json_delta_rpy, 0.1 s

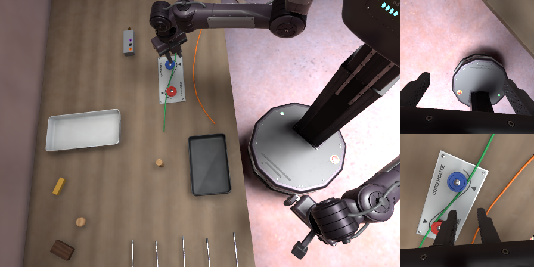R 308 -528 897, 0 1 -100, -98 18 0, 30. L 415 154 972, 0 0 -100, 0 -100 0, 110. Base. Camera 574 11 1759, -15 -28 -95, -73 68 -9

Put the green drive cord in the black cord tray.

{"right": {"position": {"x": -8.3, "y": -12.9, "z": -4.0}, "rotation": {"roll": 0.1, "pitch": 0.0, "yaw": -4.0}}}
